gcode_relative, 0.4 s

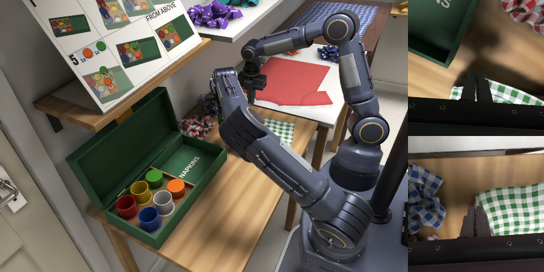R 504 -266 85, 0 0 -100, -100 -2 0, 2. L 502 -37 87, -1 0 -100, 36 -93 -1, 3. Base. Camera 93 744 802, 42 -65 -64, -87 -49 -8

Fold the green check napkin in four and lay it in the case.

T1 G91 G1 X34.3 Y2.1 Z-29.6 A0.0 B0.2 C-0.1 S4.9
T2 G91 G1 X35.8 Y2.3 Z-32.6 A-0.4 B0.0 C0.0 S5.8
